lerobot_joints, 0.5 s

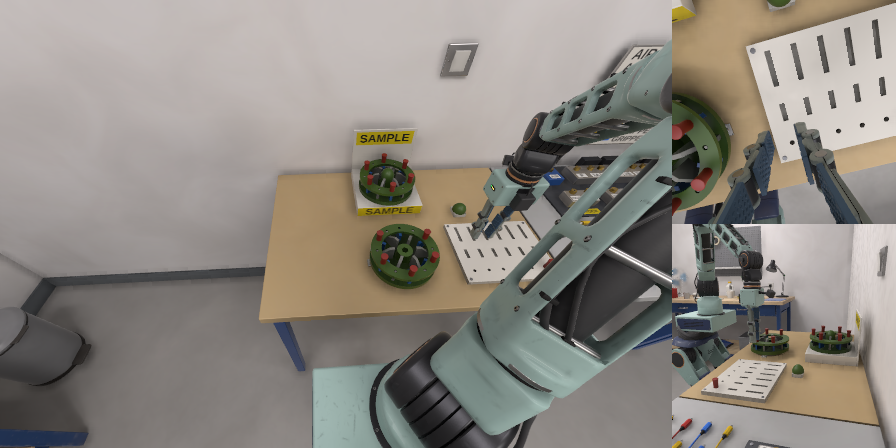R joints 59 27 26 106 -16 50 -25, 402 -288 930, 0 0 -100, 0 -100 0, 28. Torso joints 330. Base. Camera -3 130 1462, 65 -4 -76, -6 -100 0
{"j1.pos": 58.7, "j2.pos": 27.5, "j3.pos": 26.3, "j4.pos": 106.1, "j5.pos": -15.6, "j6.pos": 49.9, "j7.pos": -24.6, "grip.pos": 20, "t1.pos": 330.0, "forward.pos": 0.0, "left.pos": 0.0, "turn_left.pos": 0.0}

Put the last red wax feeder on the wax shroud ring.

{"j1.pos": 68.2, "j2.pos": 36.5, "j3.pos": 24.1, "j4.pos": 90.6, "j5.pos": -17.4, "j6.pos": 56.3, "j7.pos": -38.3, "grip.pos": 20, "t1.pos": 329.6, "forward.pos": -0.1, "left.pos": -0.1, "turn_left.pos": 0.0}
